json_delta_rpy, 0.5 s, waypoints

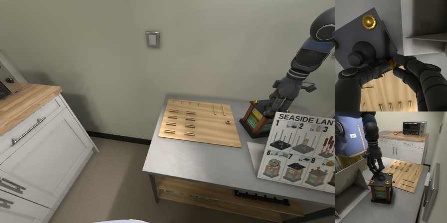R 726 -297 190, 0 1 -100, -100 6 0, 9, tips 0 -17 176, 15 14 178, -15 15 177. Base. Camera 135 20 612, 70 24 -68, 32 -95 -1

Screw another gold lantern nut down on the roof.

{"arm": {"position": {"x": -2.0, "y": -1.0, "z": -1.4}, "rotation": {"roll": -0.5, "pitch": 0.0, "yaw": -55.6}, "grip": 0.00, "thumb": {"thumb_x": 0.0, "thumb_y": 4.0, "thumb_z": -1.0}, "index": {"index_x": 0.0, "index_y": -3.0, "index_z": -1.0}, "middle": {"middle_x": 0.0, "middle_y": -0.9, "middle_z": 0.0}}, "base": {"forward": -0.1, "left": 0.3, "turn_left": 0.0}}
